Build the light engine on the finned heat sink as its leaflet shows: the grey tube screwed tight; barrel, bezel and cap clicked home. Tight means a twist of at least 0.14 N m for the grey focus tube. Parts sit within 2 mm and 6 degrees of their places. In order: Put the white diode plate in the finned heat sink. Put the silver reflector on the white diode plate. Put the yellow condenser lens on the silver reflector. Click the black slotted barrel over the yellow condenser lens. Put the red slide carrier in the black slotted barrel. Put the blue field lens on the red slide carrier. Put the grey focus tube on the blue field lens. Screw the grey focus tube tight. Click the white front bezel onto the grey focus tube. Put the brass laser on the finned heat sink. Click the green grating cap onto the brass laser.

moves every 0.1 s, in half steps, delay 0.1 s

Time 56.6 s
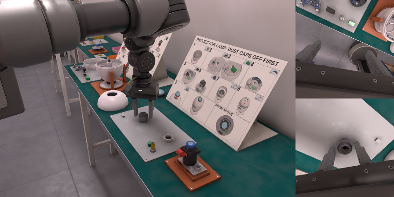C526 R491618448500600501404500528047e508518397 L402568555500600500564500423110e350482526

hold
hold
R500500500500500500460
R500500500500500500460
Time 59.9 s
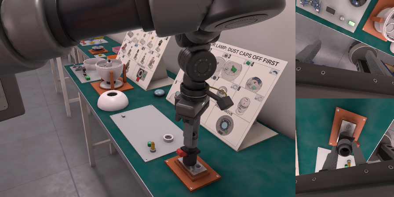C526 R526600385500600500448500415034e525502330 L403568555500600500564500423110e350483526

R500510500
R500508500
R500506500
R500504500
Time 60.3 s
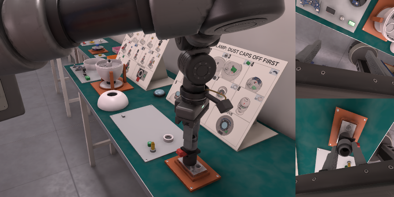C526 R526602385500600500448500415034e526504331 L402568555500600500564500423110e350483526

hold
hold
R500502500500542500500
R500502500500586500500
R500502500500608500500
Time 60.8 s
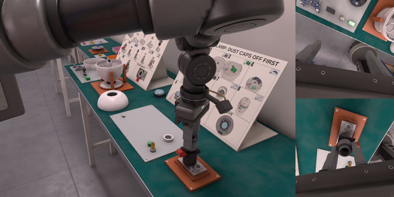C526 R526602385500600500440500420034e526504331 L402568555500600500564500423110e350483526

R500502500500608500500e502510496
R500502500500608500500
R500502500500608500500
R500502500500608500500e500506497
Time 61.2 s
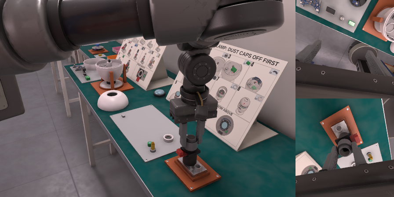C526 R525602385500600500401500484034e526506330 L402568555500600500564500423110e350483526

R500502500500608500500
R500502500500608500500
R500502500500610500500
R500502500500608500500e502506499
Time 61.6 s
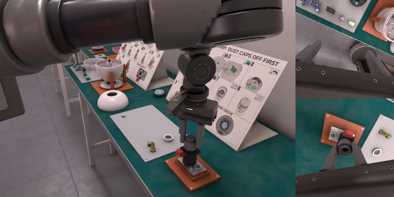C526 R526602385500600500418500557034e526508329 L402568555500600500564500423110e350483526

R500502500500608500500
R500502500500608500500
R500502500500610500500
R500502500501610502500e499506496
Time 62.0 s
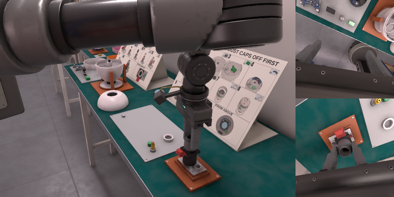C526 R526602385500600500471500596034e526510329 L402568555500600500564500423110e350483526

R500502500501608502500
R500502500500608500500e500492503
R500502500500608500500
R500502500501608502500e500498500
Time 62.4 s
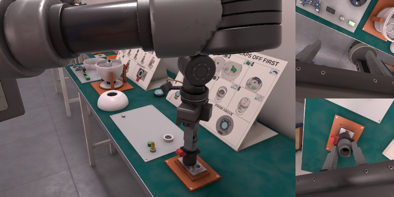C526 R526602385500600500555500584034e526510329 L402568555500600500564500423110e350483526

R500502500501608502500
R500502500501608502500
R500502500500608500500e500504500
R500502500500608500500e500490503
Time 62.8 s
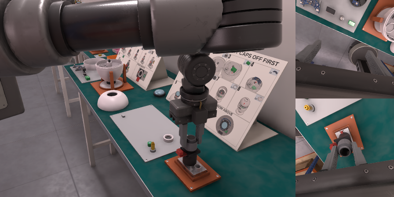C526 R525602385500600500597500523034e527511328 L402568555500600500564500423110e350483526

R500502500501608502500
R500502500501610502500e499498498
R500502500500602500500
R500502500500566500500
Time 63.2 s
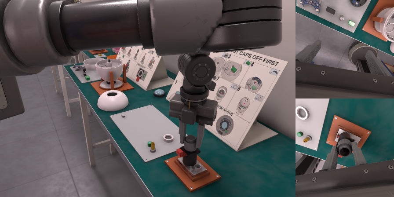C526 R525602385500600500586500448034e526510329 L402568555500600500564500423110e350483526

hold
hold
hold
R500502500500500500510
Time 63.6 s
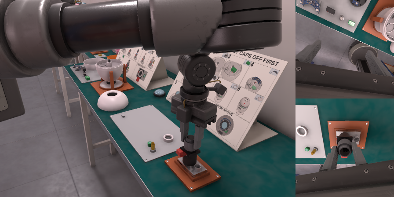C526 R525602385500600500567500426034e526510329 L402568555500600500564500423110e350483526

R500502500500500500509
hold
hold
R500498500501476502500
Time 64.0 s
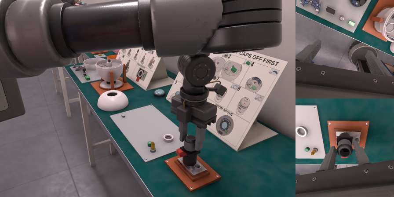C526 R526603385500600500567500425043e526511329 L403568555500600500564500423110e350483526

R500498500501436502500
R500500500500406500500
R500500500500394500500e499486506
R500500500502392499500
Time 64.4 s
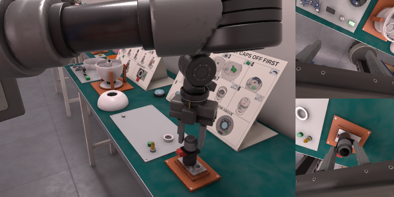C526 R525603385499600500594501465043e526510329 L402568555500600500564500423110e350483526

R500498500502392499500
R500500500500392500500
R500500500500392500500e499488506
R500500500500392500500
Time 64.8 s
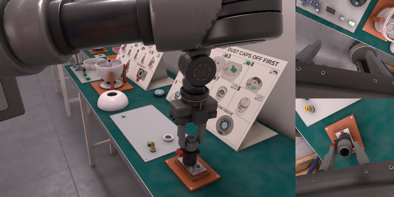C526 R525603385499600500592501540043e526508329 L402568555500600500564500423110e350483526

R500498500502392499500
R500500500502394499500
R499500498500392500500e499490506
R499500498499392498500
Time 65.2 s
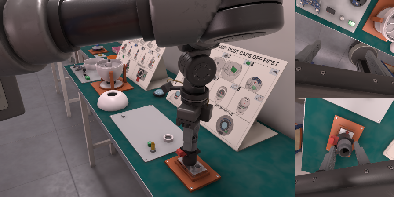C526 R525603385499600501539500592043e526507330 L402568555500600500564500423110e350483526

R500500500502392499500
R500500500500394500500e498488504
R500500500500394500500
R500498500500394500500e500504497
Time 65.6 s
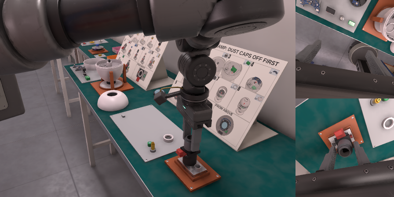C526 R526603385500600500464500593043e526505331 L402568555500600500564500423110e350483526

R500500500500392500500
R500500500500392500500
R500500500500392500500
R500500500500392500500
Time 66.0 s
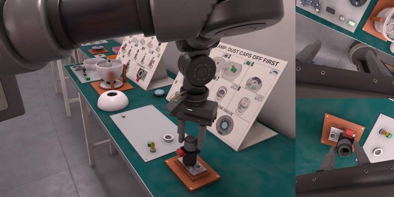C526 R526603385500600500409500542043e526505331 L403568555500600500564500423110e350483526

R499500498500392500500e501502494
R500498500501392502500
R500500500501392502500
R500500500500416500500
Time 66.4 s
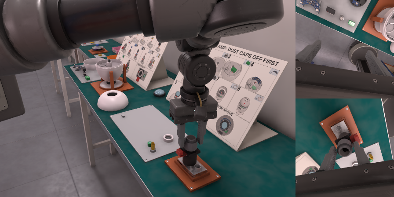C526 R526602385499600500406499467043e526505331 L402568555500600500564500423110e350483526

R500500500500458500500
hold
R500500500500498500500
hold
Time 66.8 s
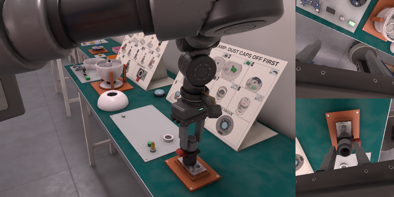C526 R526603385499600500419499441043e526504331 L402568555500600500564500423110e350483526

hold
R499500498500502500460
R500500500500500500460
R500500500500500500460
R500500500500500500466
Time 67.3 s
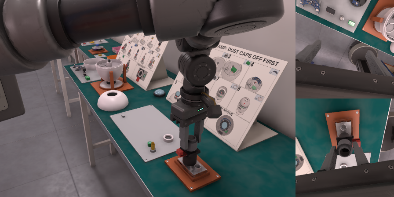C526 R526603385500600500419500441035e526504331 L402568555500600500564500423110e350483526

R500500500502508499500
R500500500500542500500
R500500500500582500500
R500500500500602500500
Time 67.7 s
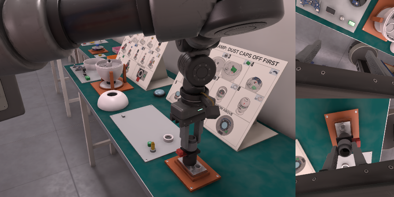C526 R525603385500600500413500451034e526505331 L402568555500600500564500423110e350483526

R500500500500608500500e501504494
R500500500500608500500
R500500500500608500500
R500500500500608500500
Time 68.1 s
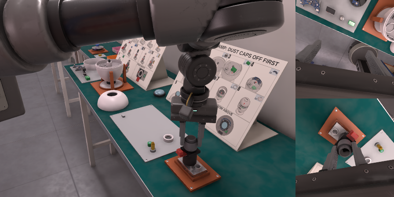C526 R525603385499600500403499523034e526507330 L402568555500600500564500423110e350483526

R500500500500608500500
R500500500500608500500e500502500
R500500500500608500500
R500500500500610500500
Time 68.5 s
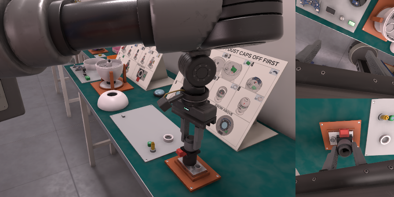C526 R526603385500600501446499584034e526509329 L402568555500600500564500423110e350483526

R500500500498610501500
R500500500498606501500
R500500500500606500500
R499500498500608500500e501504494
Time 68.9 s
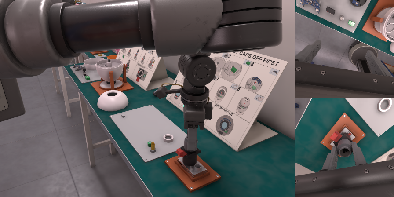C526 R526603385500600500520500598034e526511329 L403568555500600500564500423110e350483526

R500500500500608500500e500492503
R500500500500608500500e499488506
R500500500498608501500
R500500500500606500500
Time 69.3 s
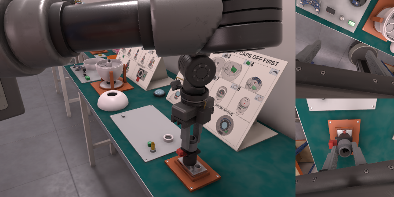C526 R526603385500600500582500557034e526510329 L402568555500600500564500423110e350483526

R500500500500608500500e500504497
R500500500500608500500
R500500500501608502500e499494498
R500500500500608500500e500490500
